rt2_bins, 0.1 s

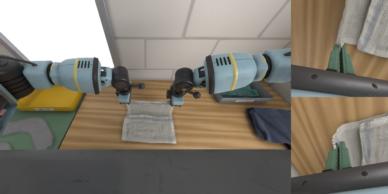R 471 -151 910, 17 -1 -99, -98 6 -17, 3. L 488 98 907, 17 -1 -99, -98 6 -17, 4. Base. Head 0 52. Camera 154 0 1371, 62 0 -79, 0 -100 0

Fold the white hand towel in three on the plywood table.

0 119 128 129 128 125 128 255 119 129 129 128 125 128 241 128 128 128 128 128
